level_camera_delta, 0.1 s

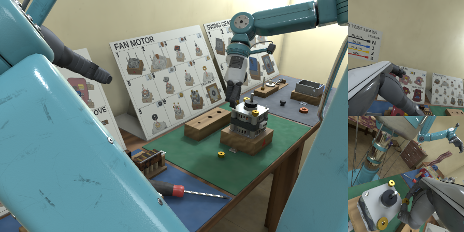R 175 368 835, 0 100 0, -36 0 -93, 4, tips 18 33 106, 18 59 108, 7 44 63. L -130 112 371, 33 50 80, 89 13 -44, 96, tips 15 12 123, 21 -106 124, 4 -106 125. Base. Camera 484, 1 43 90, 100 -2 0

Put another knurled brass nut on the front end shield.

R499503500500500500496t500506497i501493497m500500500 B500500500
